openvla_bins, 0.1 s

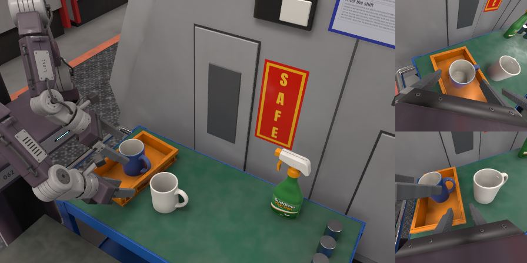R -212 163 1061, 43 18 89, 79 39 -46, 46. L -233 48 1135, 61 47 63, 28 62 -73, 110. Camera 1761, 0 -76 -65

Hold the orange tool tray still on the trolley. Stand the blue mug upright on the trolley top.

132 129 136 128 128 128 106 133 131 134 128 128 128 255
